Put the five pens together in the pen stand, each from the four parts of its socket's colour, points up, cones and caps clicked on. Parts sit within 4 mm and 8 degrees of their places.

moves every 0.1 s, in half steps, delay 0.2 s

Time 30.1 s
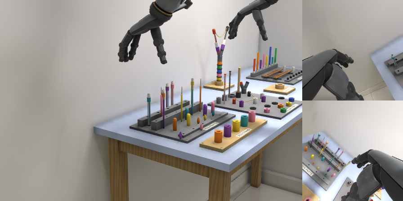C515 R583546616501600500414500551096t517487622i529606624m506607625r482607621e672439600 L494552551500600500586500450096t517513622i529394624m506393625r482393621e511467456

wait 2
Rr501490501
Rr504458495
Rr505437468
Rr504448448
Rr501476454
hold
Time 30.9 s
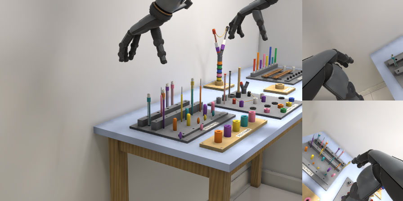C515 R583546616501600500414500551096t517487622i529606624m506607625r487551603e672439600 L494552551500600500586500450096t517513622i529394624m506393625r482393621e511467456

Rr500500492
hold
R499498503
R495496512503502501500
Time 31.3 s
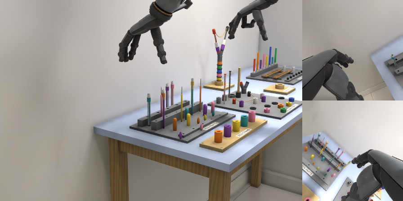C515 R583546616501600500414500551096t517487622i529606624m506607625r487540568e672439600 L494552551500600500586500450096t517513622i529394624m506393625r482393621e511467456

R490492528508504504500r500501500
R485488547511504507500
R480486561513506508500
R476484575516510510500e523562501
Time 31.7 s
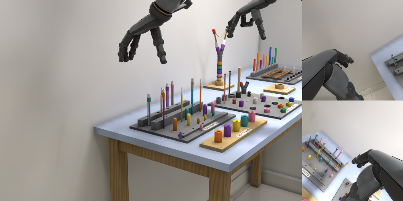C515 R582545620499600504415497552096t517487622i529606624m506607625r487540567e674443600 L494552551500600500586500450096t517513622i529394624m506393625r482393621e511467456

R475486581516512510500e521578500
R474492582515512508500e515588500 Le500498500
R472500576512512505500e502598499
R469510567509512503500e489606497
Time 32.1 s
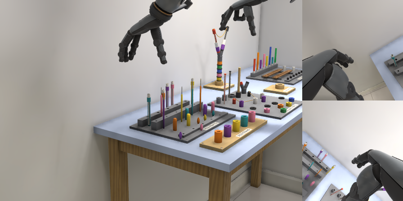C515 R576542637493599515419486557096t517487622i529606623m506607625r487541567e678458600 L494552551500600500586500450096t517513622i529394624m506393625r482393621e511467456

R462522552504510501500e475608495
R451532532499504498500e460610492
R441540512494500495500e444606490
R431542493492496494500e431596488
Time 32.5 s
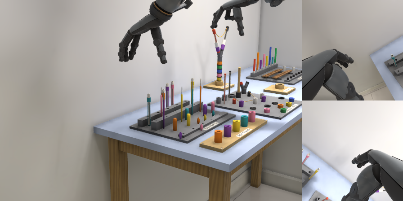C515 R569545651493598519424482562096t517487622i529606623m506607625r487541567e673481600 L494552551500600500586500450096t517513622i529394624m506393625r482393621e511467456

R423542474489490493500e424584484
R418540459487486493500e421570483
R419534450487484493500e423556482
R427526448488482495500e431544482
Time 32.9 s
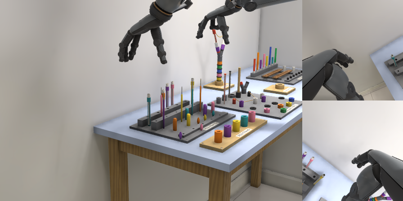C515 R553555648497599511420491559096t517487622i529606623m506607625r487541567e656499597 L494552551500600500586500450096t517513622i529394624m506393625r482393621e511467456

R437518448491482497500e442532483
R451512457493486498500e455522485
R467508469496490499500e469514489
R484504484e484508495
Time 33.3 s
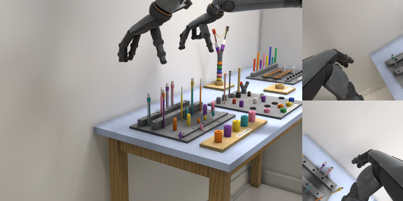C515 R538560636500600502413499549096t517487622i529606623m506607625r487541567e643507593 L494552551500600500586500450096t517513622i529394624m506393625r482393621e511467456

hold
R500498500500500500500
hold
R500500500
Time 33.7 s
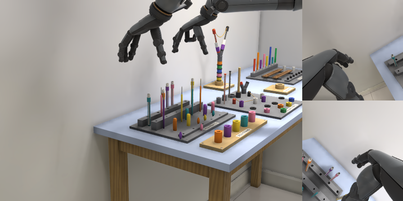C515 R535561633500600501411500546096t517487622i529606623m506607625r487541567e641508593 L494552551500600500586500450096t517513622i529394624m506393625r482393621e511467456

R498502501t500504501i500496501m500496500 L501502497502502499500t500496501i500504501m500504500r500505500
R496506501t500510502i499491501m500490500 L504506492504506501500t500491502i499509501m500510500r501510500
R492510502t500511501i499489501m500488500 L507510483509512501500t500490501i499511501m500512500r501512500
R488514502t500512501i499488500m500488500 L515510474511522503500t500488501i499512500m500512500r501512500
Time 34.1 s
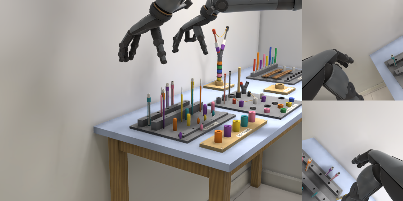C515 R534561633500600501411500546096t517489623i529603624m506605625r487541567e641508593 L494552551500600501586501449096t517510623i529397624m506395625r482396621e510467455

R486518502t500512500i499489500m500488500 L519510469514528504500t500489500i499512500m500512500r501512500
R485520505t500512500i499489500m500488500 L523512466516530505500t500489500i499511500m500512500r501512500
R481522506t500511500i499488500m500488500 L523512466518530505500t500489500i499512500m500512500r501512500
R479526507t500511500i499488500m500488500 L523512467518530505500t500489500i499512500m500512500r501512500
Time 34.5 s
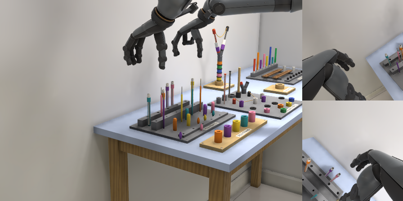C515 R532565634500600501411500546067t517505624i527588625m506589625r487541567e637509592 L497554545498599510576508435068t517496624i527413625m506411625r484412621e510467443

R478528509t500510500i499488500m500488500 L521512468516530505500t500490500i499512500m500512500r501512500
R478530509t500509500i499488500m500488500 L521512466516530505500t500491500i499512500m500512500r501512500
R477530507t500509500i499494500m500489500 L523514466516530505500t500491500i499512500m500512500r501512500e517522440
R479528507t500510500i499494500m500495500 L523514466516532505500t500490500i499506500m500505500r500505500e520526439
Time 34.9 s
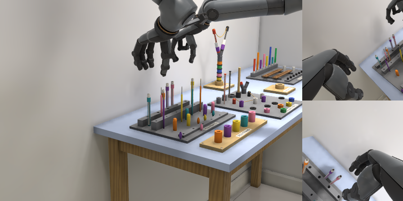C515 R527571636500600501411500546039t517518624i526573625m506574625r487541567e629509591 L502557539498597524558521421040t517483624i526427625m506426625r485427621e511468430

R481522506t500501499i500497499m500498499 L521514466518532505500t500489500i500505500m500505500r500505500e521524447
R483520505500500500500t501512497i499490498m500493498r500500498 L519514467518530505500t500494498i500506498m500503499e522524455
R487520504t500503500i500499500m500499500r500499500 L519518469516530505500t500500499i500502500m500501500r500502500
R487518506t500509498i500497499m500497499r500500499 L519520469516530505500t500499500i500501500m500501500r500501500
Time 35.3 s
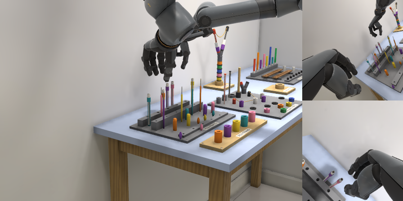C515 R523577637500600501411500546024t517525623i525566624m506566624r487541567e622509589 L507560531501593536537533413019t517472624i525437625m506435625r486436621e516474419

R489516504t499496501i500503501m500503501r500500501 L518522471516528505500t501486497i499506498m500504499
R490512503t499497501 L516524476514524504500t500501501i500499500m500501500e506514494
R493510504m500502501 L511524482511520503500t500501500i500499500e499510509
R492508502i500501500 L504520492509514501500t499504502i500496502m500499501e498510513
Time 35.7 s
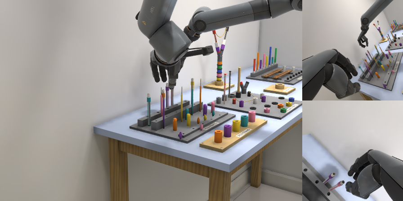C515 R520581638500600500411500546016t517531623i525563624m506564624r487540566e617509588 L511564525506588547516545412008t517465622i525442623m506438624r486437621e519477415

R496506501 L501516497504508501500e497508511
Li500499500
hold
hold
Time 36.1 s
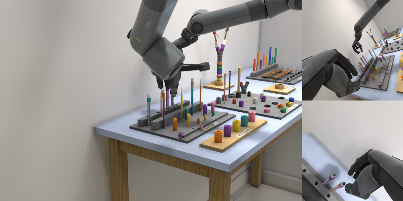C515 R519582639500600500411500546021t516528624i525565624m506565625r487540567e615508587 L512568523510586550507550414014t517469624i525438625m506438625r486437621e518479417

R500500500
hold
hold
R501516496
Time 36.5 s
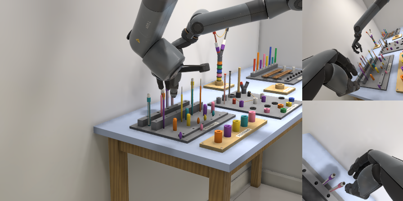C515 R519582639500600501411500546021t516528624i525565624m506565625r487540567e615508587 L512568523510586550507550414014t517468624i525438624m506438625r486437621e518479417

R502532493498500501500
R500540494
R499540496t500504500i500498500m500497500
R500540500t500506500i500496500m500495500
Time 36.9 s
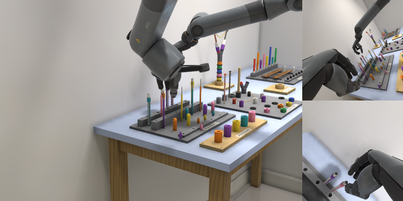C515 R519587638500600500411500546021t516528624i525565624m506565625r487540567e613509585 L512568524510586550508550414014t517468624i525438624m506438625r486437621e518479417

R500538500i500496500m500495500
R500524500t500505500i500495500m500495500
Rt500505500i500495500m500495500
Rt500505500i500495500m500495500
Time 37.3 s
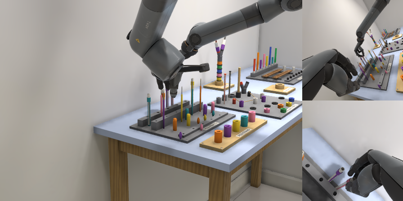C515 R519595638500600499411500546011t516533624i525561625m506560625r487540567e606508582 L512568524510586550508550414014t517468624i525438624m506438625r486437621e518479417

Rt501500500i500495500m500500499
Rt501503499i500499500m500498499
Rt501508498i500498499m500497499r500500498
Rt500507498i500500499r500500497
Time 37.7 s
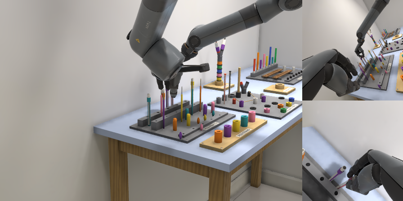C515 R519595638500600500411500546007t517534624i524557625m506558625r487540567e606508582 L512568523510586550508550414014t517468624i525438624m506438625r486437621e518479417

Ri500499499
Ri500498499r500500497
Rt500504498
hold
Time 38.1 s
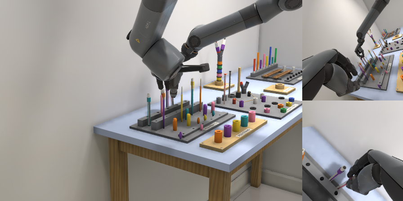C515 R519595638500600500411500546005t517537624i524558625m506558625r487540564e606508582 L512568523510586550508550414014t517468624i525438624m506438625r486437621e518479417

hold
R500478500
R502456499t500505499m500497498r500501499
R509448495500498500500
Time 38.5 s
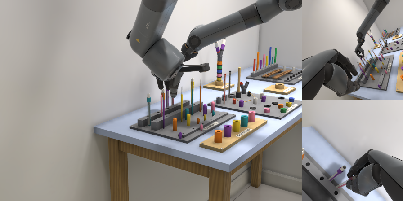C515 R519595638500600500411500546005t517536623i524558624m506558625r487540562e608509583 L512568524510586550508550414014t517468624i525438624m506438625r486437621e518479417

R522452489500494500500r500501499
R545460477501486502500r500500499
R566472464501480502500i500497499
R582482455500476500500r500500499
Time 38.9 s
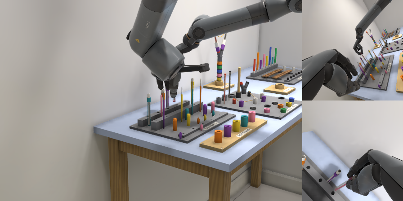C515 R522584636500600500410500543005t517536623i524557624m506557625r487542561e623511587 L512568523510586550508550414014t517468624i525438624m506438625r486437621e518479417

R589488449500474500500e612488517 L502500499
R592494448500474500500
R592498448498474501500
R591502450498474501500
